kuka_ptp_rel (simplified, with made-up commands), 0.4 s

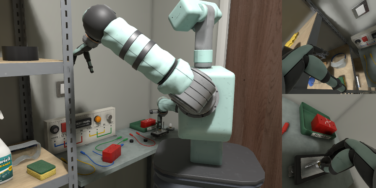R joints -25 43 24 111 45 -99 100, 231 -610 70, -1 0 -100, 21 -98 0, 17, tips 15 24 104, 18 53 105, 3 54 104. L joints 124 38 -85 86 119 -96 105, 489 -22 478, 0 0 -100, -100 0 0, 81, tips 13 10 103, 18 -89 104, 3 -90 105. Torso joints 361. Base. Camera 36 862 564, 21 -96 -18, -98 -22 2

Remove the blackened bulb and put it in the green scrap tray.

R: PTP_REL {A1 -13.62, A2 11.26, A3 0.18, A4 -4.24, A5 10.83, A6 40.39, A7 -46.12}
R: GRIP(2.0)
R: SET_index({index_x -0.6, index_y -1.0, index_z -0.1})
L: PTP_REL {A1 -0.15, A2 -0.07, A3 0.01, A4 -0.26, A5 -0.08, A6 0.06, A7 -0.23}
